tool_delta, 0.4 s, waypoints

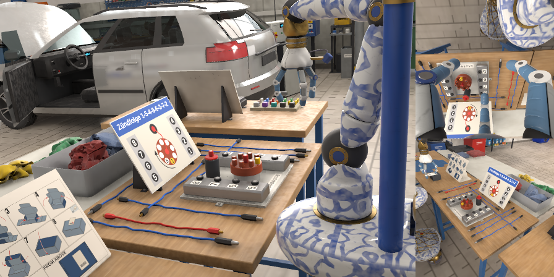R 244 307 1316, 0 100 -1, -83 -1 -56, 92, tips 0 -58 147, 45 26 147, -45 26 147. Base. Camera 1496, -3 30 95, 100 9 0

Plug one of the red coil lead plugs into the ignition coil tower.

R482580541497498566469t500513500i483490500m517490500 B500500500
